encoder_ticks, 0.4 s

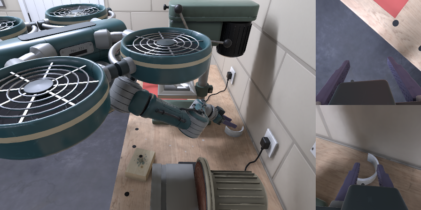R joints 51 40 -77 75 4 -59 93, 524 -320 74, 72 -40 -57, -48 -88 0, 36. L joints 48 64 -56 109 72 -91 39, 310 283 103, 0 0 -100, 0 -100 0, 80. Torso joints 669. Camera -258 -628 739, 56 59 -59, 72 -69 0
2631,2498,1173,2899,2090,1376,3107,36,2595,2773,1409,3283,2869,1014,2496,80,669

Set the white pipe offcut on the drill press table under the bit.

2616,2553,1171,2874,2096,1503,3081,36,2596,2773,1409,3283,2869,1014,2495,80,669
